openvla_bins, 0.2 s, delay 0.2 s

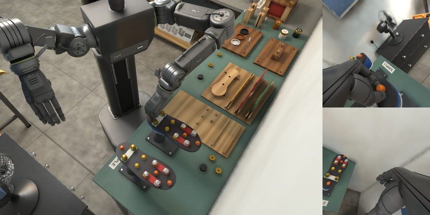R -293 -4 645, -2 55 83, 52 71 -46, 81, tips 13 -10 103, 18 89 104, 3 90 105, -11 90 102, -24 88 86. L -36 24 969, -1 55 83, 72 -57 39, 4, tips 13 -26 105, 13 -50 106, 5 -37 56, -8 -35 50, -18 -34 45. Base. Camera 1015, 2 -55 -83

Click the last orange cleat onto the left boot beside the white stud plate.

128 128 128 128 128 128 255 128 128 128 128 128 128 128 128 128 128 128 128 128 128 128 128 128 128 128 128 128 0 128 128 128 128 128 128 128 128 128 128 128 128 128 128 128 128 128 128
